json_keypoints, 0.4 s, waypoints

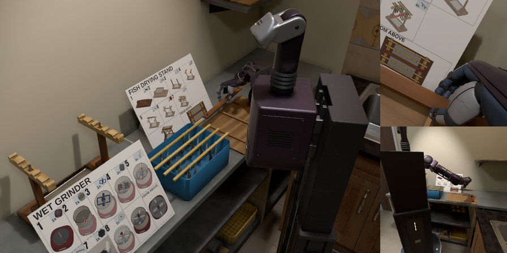R 221 -634 88, 15 27 -95, 87 -50 0, 19, tips 13 21 104, 20 53 106, 6 54 105, -8 35 47, -18 35 43. Base. Camera 167 907 1079, 11 -79 -60, -99 -14 1
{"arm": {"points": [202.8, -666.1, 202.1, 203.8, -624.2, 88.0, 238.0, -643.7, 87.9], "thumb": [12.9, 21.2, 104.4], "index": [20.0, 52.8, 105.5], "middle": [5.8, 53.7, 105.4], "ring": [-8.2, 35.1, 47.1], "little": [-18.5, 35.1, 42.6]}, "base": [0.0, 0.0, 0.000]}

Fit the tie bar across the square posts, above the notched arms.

{"arm": {"points": [204.6, -665.8, 251.0, 212.1, -627.6, 136.9, 233.3, -639.7, 136.8], "thumb": [14.7, 33.4, 101.6], "index": [19.0, 45.7, 103.6], "middle": [5.4, 48.6, 103.3], "ring": [-8.3, 34.8, 47.7], "little": [-18.0, 34.3, 43.1]}, "base": [0.1, 0.1, 0.000]}
